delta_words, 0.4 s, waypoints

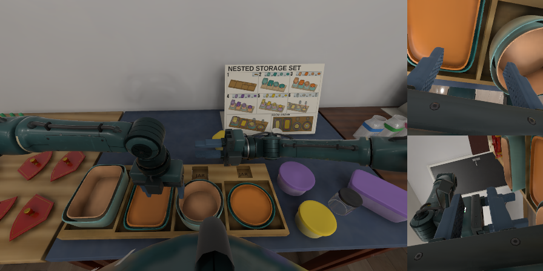R -12 353 319, -100 0 -4, 0 100 0, 31. L -104 421 222, 1 100 1, 100 -1 -6, 78. Base. Head 3 43. Camera 517, 0 68 73, 100 0 0

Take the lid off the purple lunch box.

R right 0 tipaway 0 L right 0 ccw 1 B485446448 E499500
